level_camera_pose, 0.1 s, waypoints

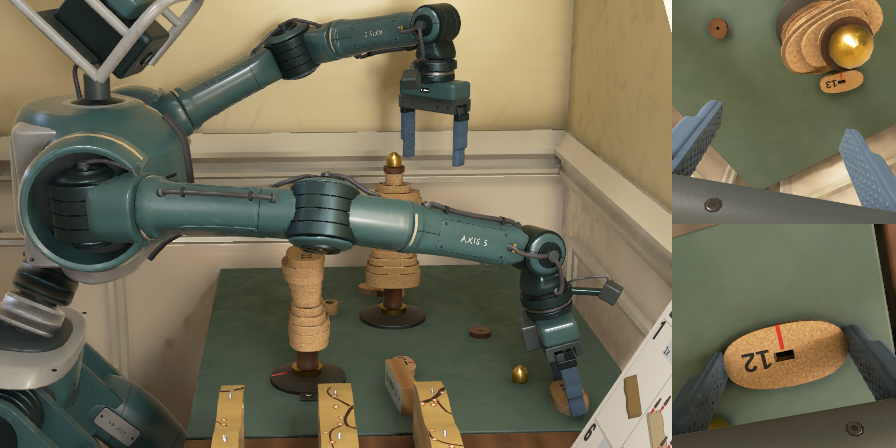R 316 627 1379, 26 97 0, 1 0 -100, 91. L 156 373 1738, 0 100 0, -72 0 69, 92. Base. Camera 644, 0 27 96, 100 0 0
R579657595526597500501500400091 L539593685500600500428500569092 B500500500

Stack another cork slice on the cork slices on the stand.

R574648594525597506521500402088 B499500500
